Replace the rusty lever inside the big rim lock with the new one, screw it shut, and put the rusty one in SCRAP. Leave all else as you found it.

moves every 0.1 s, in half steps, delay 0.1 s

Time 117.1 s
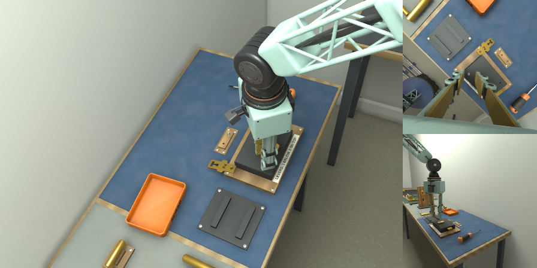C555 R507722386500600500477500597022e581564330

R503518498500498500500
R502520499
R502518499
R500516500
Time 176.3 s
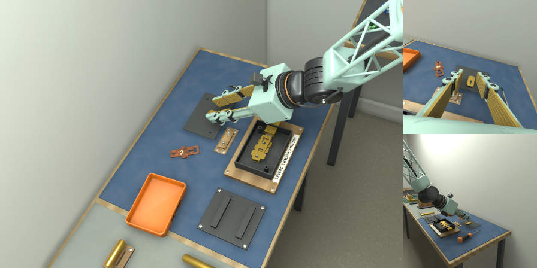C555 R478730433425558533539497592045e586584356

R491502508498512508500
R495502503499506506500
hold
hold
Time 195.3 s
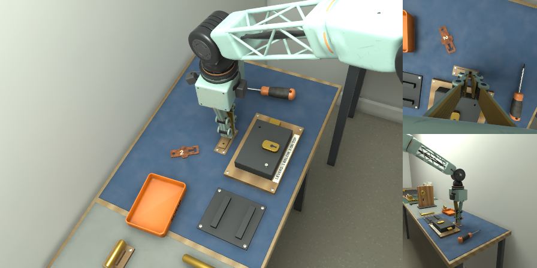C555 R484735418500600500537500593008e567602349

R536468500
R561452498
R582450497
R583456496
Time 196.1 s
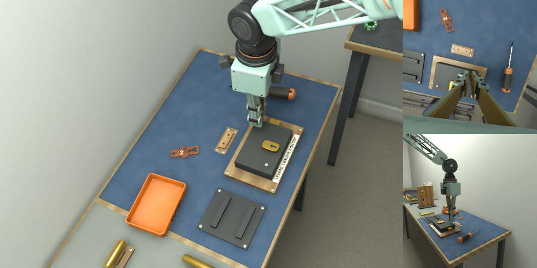C555 R506723417499600500537500593008e581579347

R503512501
hold
hold
hold
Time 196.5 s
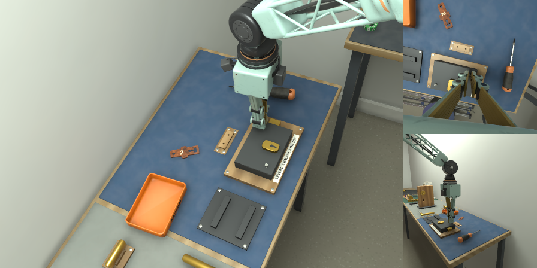C555 R506725417500600500537500593008e580580348

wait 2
R500502500
R500504500
R500508500
R500508500
R498510501
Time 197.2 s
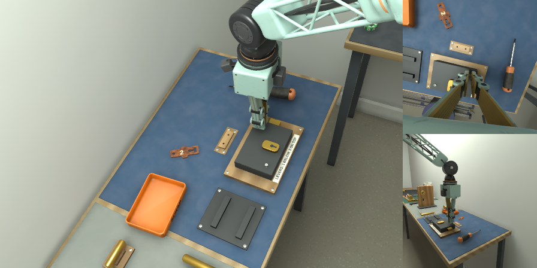C555 R506726417500600500537500593008e580581348

R500510500
R499508498
R500504500
hold
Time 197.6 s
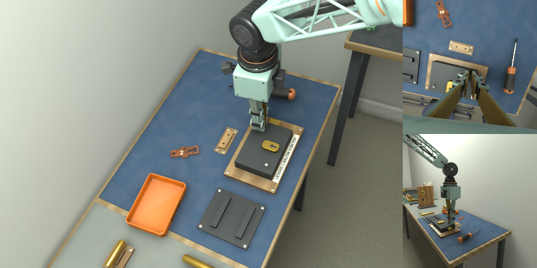C555 R506728417500600500537500593008e580582348

R500500500
hold
hold
R500500500500500500512
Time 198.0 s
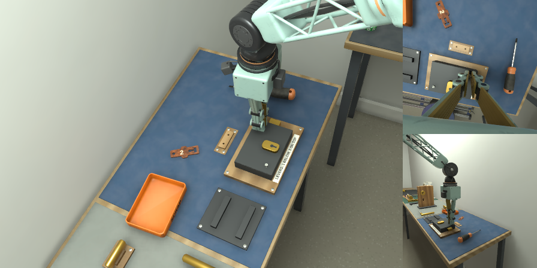C555 R506728417500600500537500593008e579582348

hold
hold
hold
hold
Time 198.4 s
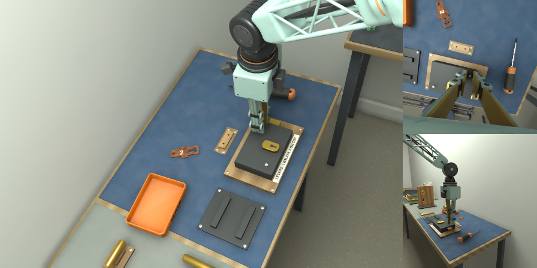C555 R506728417500600500537500593020e579582348

hold
R500496500
R500488500
R501478502501500504536
R504472507504498509500
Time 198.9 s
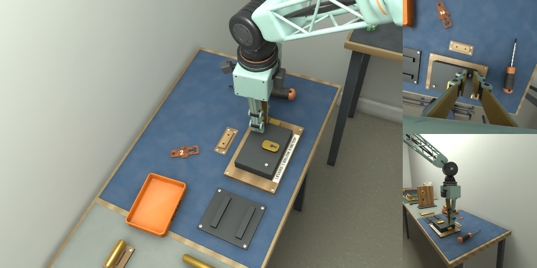C555 R506726417499600500537500593020e580580348

R512478514505498518500
R514488522509498528500
R520498530511500536500
R521500532511500538500
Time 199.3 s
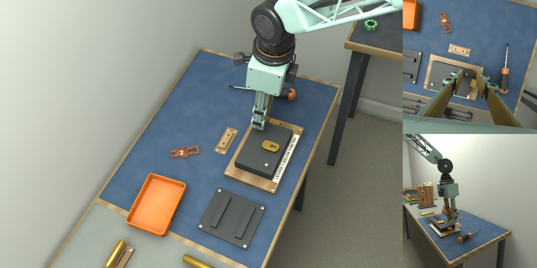C555 R508723421482598506535500594056e590570348

R520502530511500536500
R516504525509498528500
R513502520507500522500
R511502517506500520500
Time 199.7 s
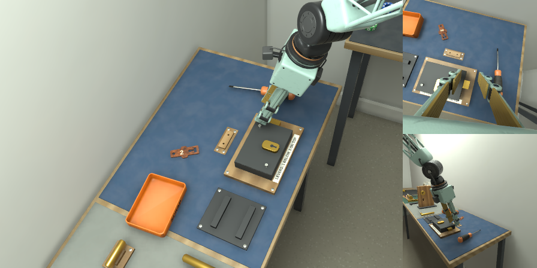C555 R512724426463592513535501594056e599564350

R512504514506500520500
R512504514505498518500
R509502513505498516500
R507502514505500516500
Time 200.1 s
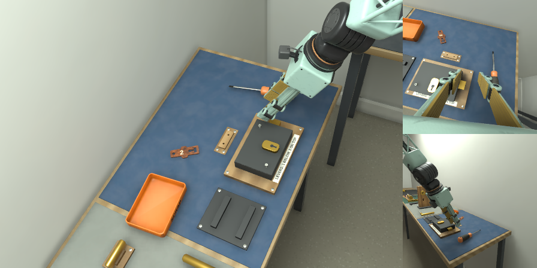C555 R514724429452586516534501594056e603563353

R509502513505500516500
R509504513504500517500
R510502515505498518500
R509502518506498520500
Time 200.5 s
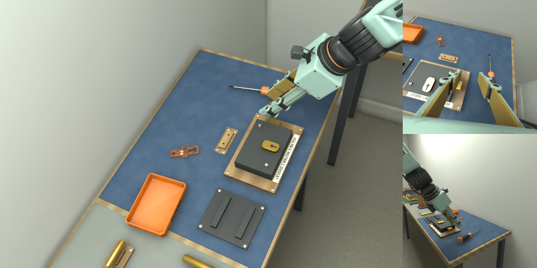C555 R516725432442579519534501594056e607564357

R509502518506498520500
R509502518507500522500
R515504523510500529500
R517504530513498537500
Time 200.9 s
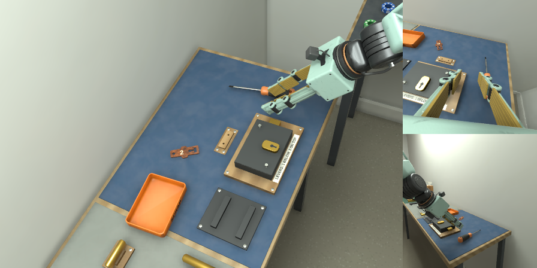C555 R518725435431568523533501594056e611568363

R521506536515498541500
R521506536513498542500
R522506533513498542500
R522506533513498542500
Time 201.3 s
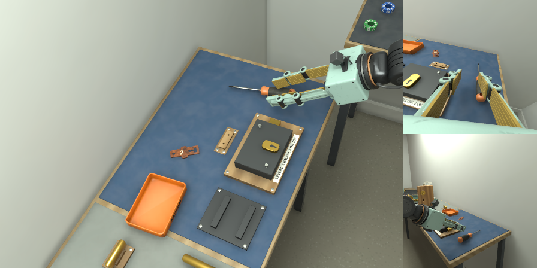C555 R523726443416545528532501595056e617580376

R521506532514498543500
R521506529513498542500
R519514526511498538500
R515516519509498532500
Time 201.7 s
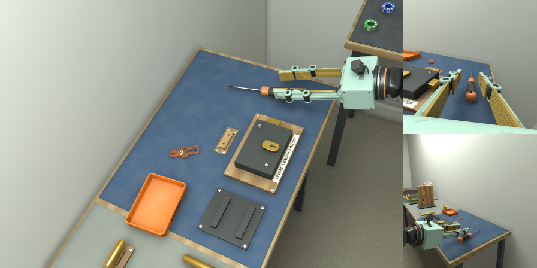C555 R527728449407520531531500595056e621599389

R508518512507498522500
R503514505
R500506500502500506500
R499504498499500503500
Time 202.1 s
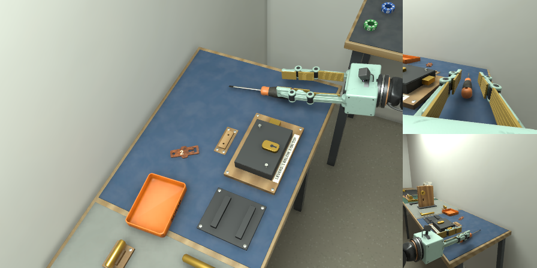C555 R529731451405510530531500595056e622609394

hold
hold
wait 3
R496506501
R491512501
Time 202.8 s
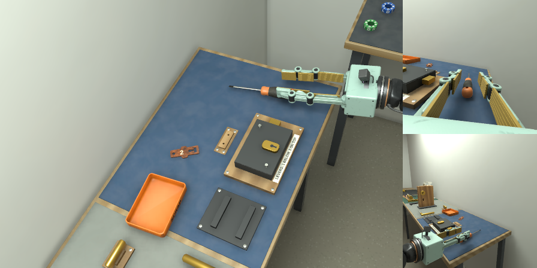C555 R528731451405509530531500595056e622610394

R485524503
R484532501500502500500
R487536502
R493534500
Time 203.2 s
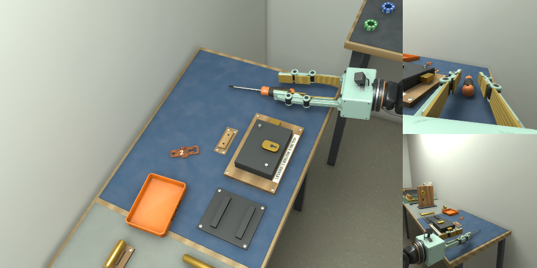C555 R525736451405509531531500595056e619616395

R498520501
R500512500
R500504500
hold
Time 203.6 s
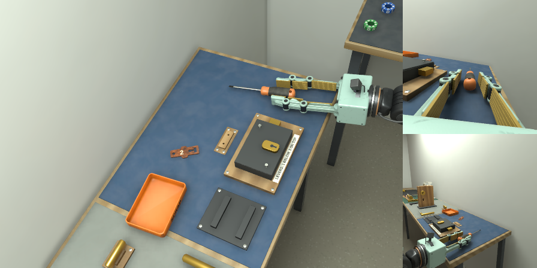C555 R525740451405509531531500595056e618619395

R500500500500500500460
R500500500500500500460
R501500502500500500460
R500500500500500500460
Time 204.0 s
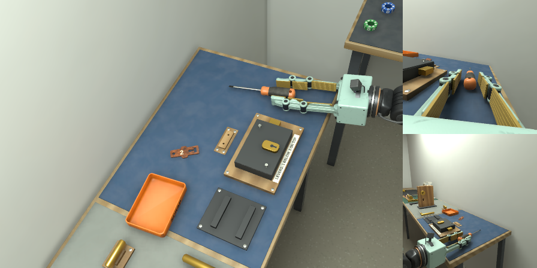C555 R525740451405509531531500595047e618619396

R500500500500500500460
hold
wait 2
R500496500
R501488502501500497500
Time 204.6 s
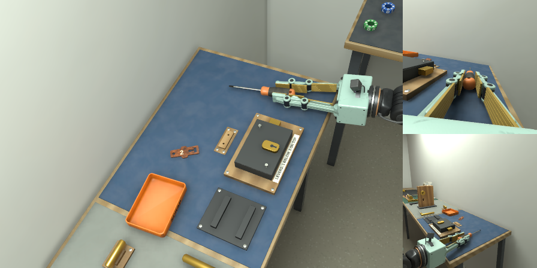C555 R525740451405509531531500595032e618619395

R504476502501498494500
R506464506502494489500
R510454508503490483500
R512446511503486476500
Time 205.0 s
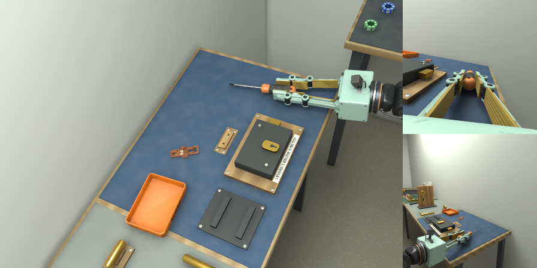C555 R526735452405513529529497596032e621609393

R515442512505484471500
R514444515506482465500
R513444516506480462500
R510446515508480461500
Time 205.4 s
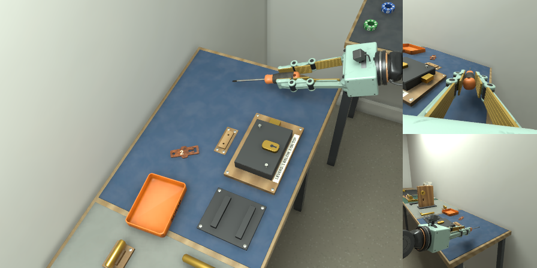C555 R528724454407532519516489598032e628590387

R506446513508482461500
R500446512507482464500
R498448511507482464500
R495452511507482464500
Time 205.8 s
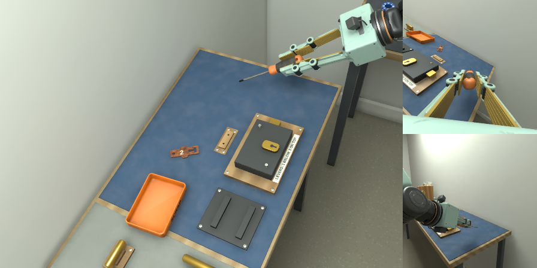C555 R529713457417555508498483599032e629576379

R493454507509482466500
R489456505509482466500
R487458502509482466500
R483460499509482466500
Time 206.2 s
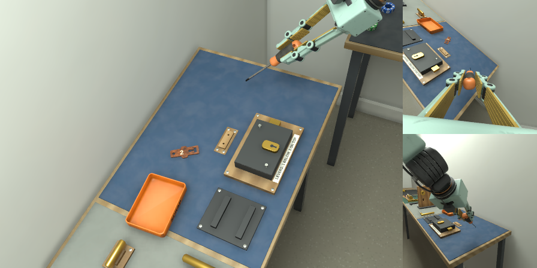C555 R528703459432573501480481596032e625570372

R479464497507482464500
R476466497507482464500
R475470495507480464500
R475472490507480464500
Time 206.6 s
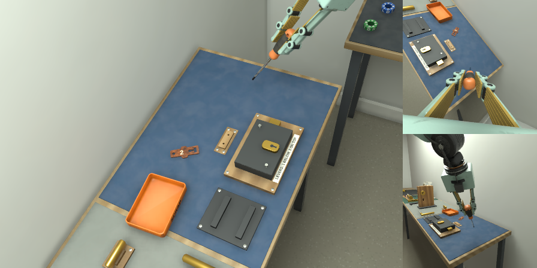C555 R524695459453588497463483592032e615571368

R473478489507480464500
R472482487507480464500
R471486485509480466500
R473488484507482467500
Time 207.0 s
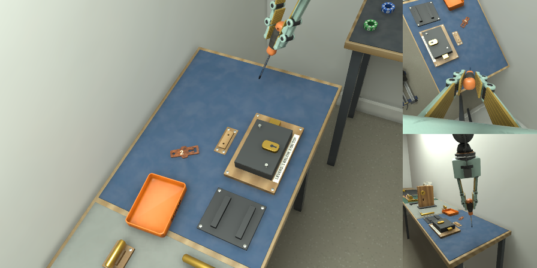C555 R519689458477597497448490585032e602579366

R477492484506484470500
R480496484504486473500
R486500485502490482500
R492504491500494488500
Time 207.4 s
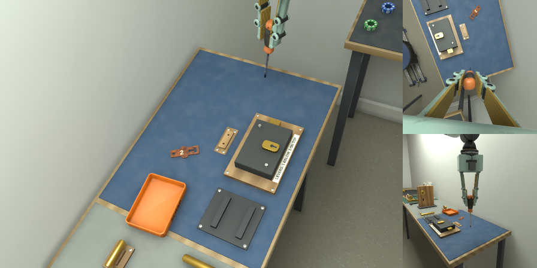C555 R515687456497600500438498578032e591589365

R497504492
R498504497499498498500
hold
hold
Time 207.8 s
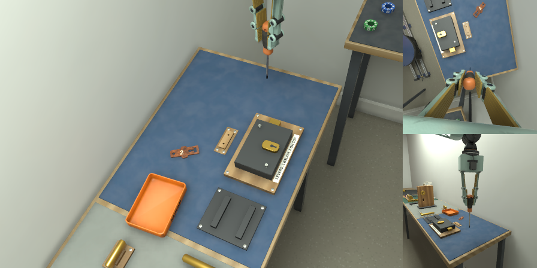C555 R514687455500600500436500577032e589591365

hold
hold
R497500485500496500500
R494500468500490500500
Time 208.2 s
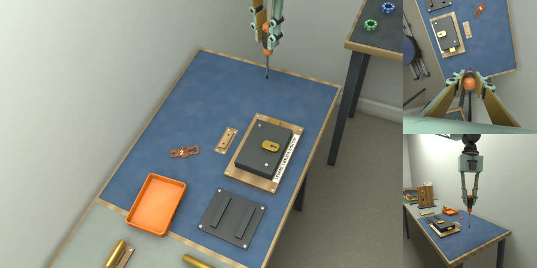C555 R514688454500600500436500576032e589591364

R488498441500482500500
R485498419500474500500
R482496399499466498500
R478494390499464498500
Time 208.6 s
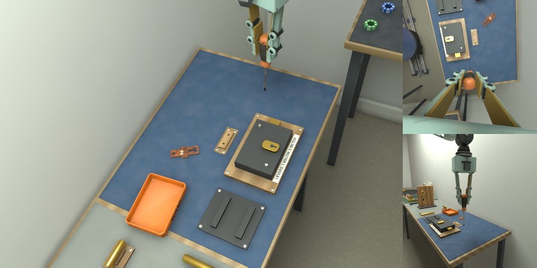C555 R511687439500600501423500564032e589577354

R477496393497466499500
R482498404496470498500
R487498429496476498500
R491498458496480498500
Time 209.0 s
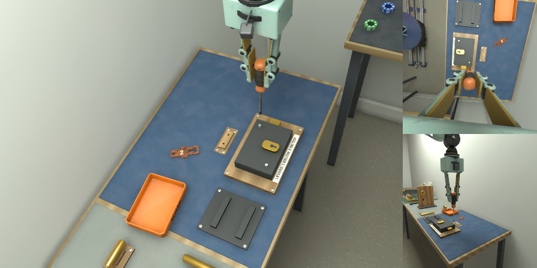C555 R506687419501600501411500546032e588566342

R495498482496460501500
R499500496497434499500
R501500502497418499500
R500500500500416500500
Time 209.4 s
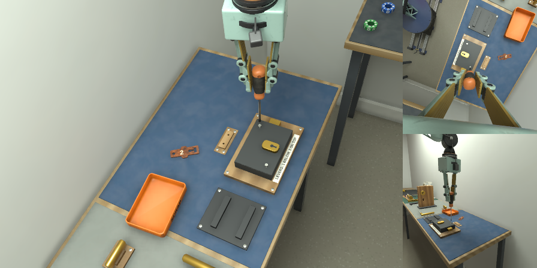C555 R506687417501600500400501506032e587566341

R500500500500416500500
R500498500500416500500
R500500500500416500500
R500500500500416500500
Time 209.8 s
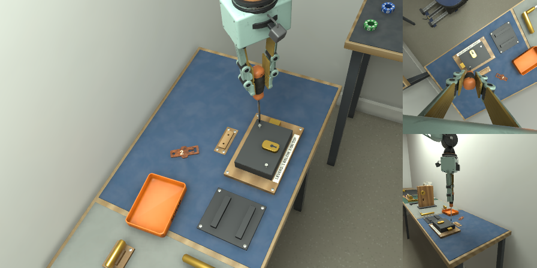C555 R506687417501600500415501447032e587565341

R500498500500416500500
R500498500500416500500
R500500500500414500500
R500500500500416500500
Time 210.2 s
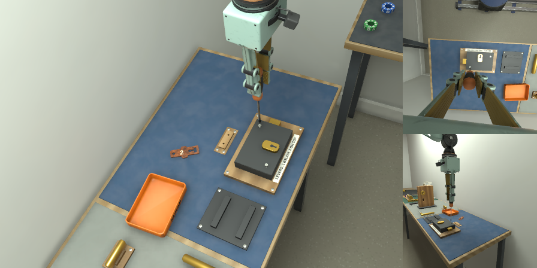C555 R506687417501600501460501408032e588565340

R500500500500416500500
R500500500500416500500
R501498502500414500500
R501498502500414500500
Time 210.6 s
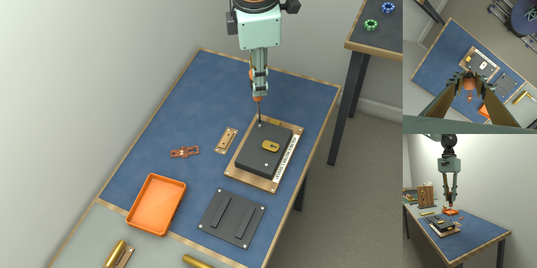C555 R506687417500600501521501402032e588565340

R500500500500416500500
R499500498500416500500
R499500498500416500500
R500500500500416500500
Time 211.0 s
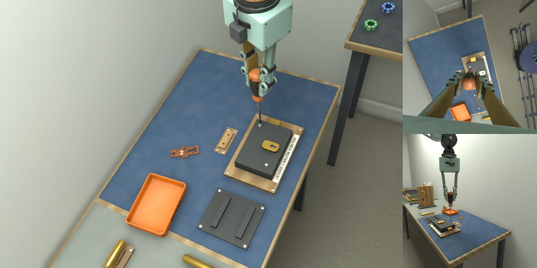C555 R506687417500600501573501432032e588564340

R500500500500416500500
R500500500500416500500
R500498500500416500500
R500500500498414501500
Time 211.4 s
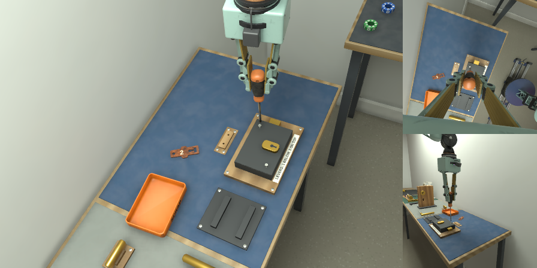C555 R506687417500600501599501486032e588564340

R500500500498416501500
R500500500500416500500
R500498500500416500500
R500504500500438500500
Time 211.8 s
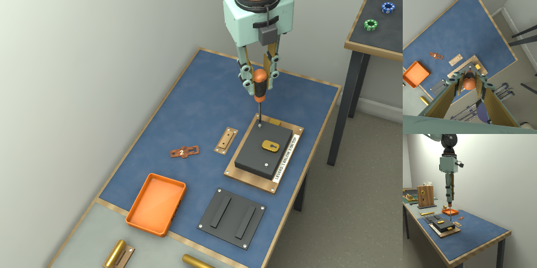C555 R506687417499600500589501546032e588565341

R500510500500472500500
R500512500
hold
hold
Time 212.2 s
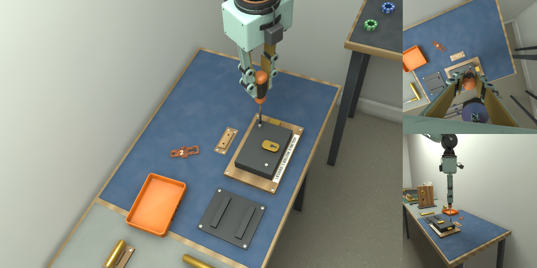C555 R506689417499600500583501556032e588565341

hold
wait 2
R500498500500498500500
hold
hold
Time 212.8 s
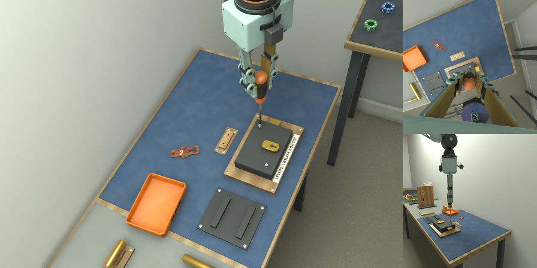C555 R506689417499600500582501557032e588565341

hold
R500502500
R500504500
R500506500
R500508500
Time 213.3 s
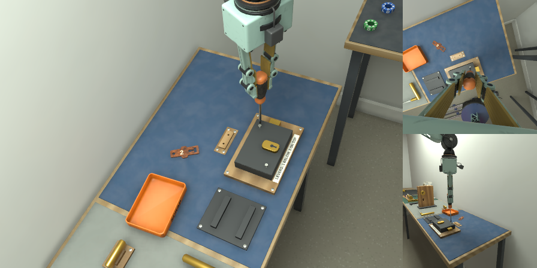C555 R506689417499600500582501557032e588566341

R500510500
R500510500
R500506500
R500504500
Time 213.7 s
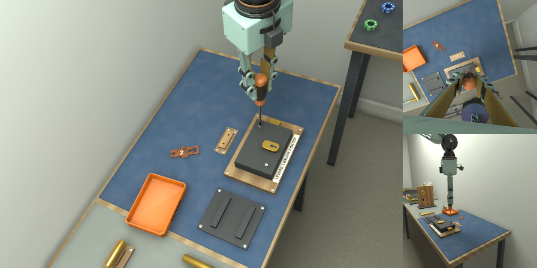C555 R506691417499600499582501557032e588566342

hold
hold
R500504500500534500500
R500504500500568500500
R500504500500586500500
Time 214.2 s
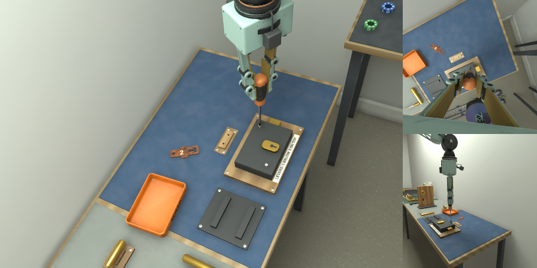C555 R506691417499600500593501537032e588566342

R500504500500586500500
R500504500500586500500
R500504500500586500500
R500504500500586500500
